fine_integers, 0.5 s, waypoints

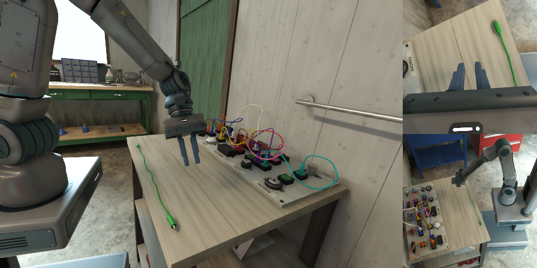R 478 -94 97, 17 -51 -85, -98 -1 -19, 18. Base. Camera 386 -521 318, 24 92 -31, 97 -23 7
47790,-9360,9693,19484,-20219,7289,1834,0,0,0

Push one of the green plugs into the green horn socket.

40680,-17101,5880,19468,-14828,9270,1834,5,0,3
